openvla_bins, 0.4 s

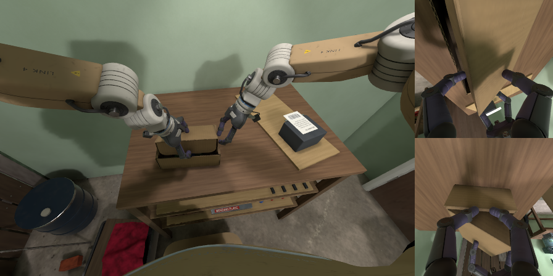R 49 -4 590, -42 61 67, 12 77 -63, 19, tips 0 -18 145, 0 18 146. L -68 13 558, 30 30 91, -12 -93 34, 64, tips 0 41 137, 0 -40 139. Base. Head -9 50. Camera 542, 0 -64 -77

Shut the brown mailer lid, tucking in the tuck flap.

128 128 128 128 128 128 82 128 127 128 128 129 128 129 137 125 102 130 125 102 128 127 129 128 129 128 128 128 128 128 128
